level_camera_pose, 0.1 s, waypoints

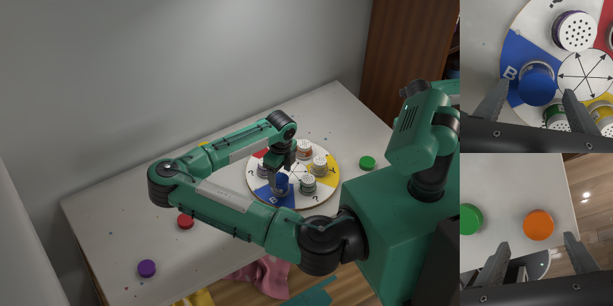R 494 1387 1315, -1 100 0, 93 1 37, 69. L 90 1383 1202, 1 100 0, 61 -1 80, 70. Base. Camera 1465, -3 73 68, 100 4 0
R624847579499600500593501537069 L522846550501600500561499580070 B500500500

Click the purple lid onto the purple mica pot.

R624847579500600500593500538069 L518836547501600500561500579070
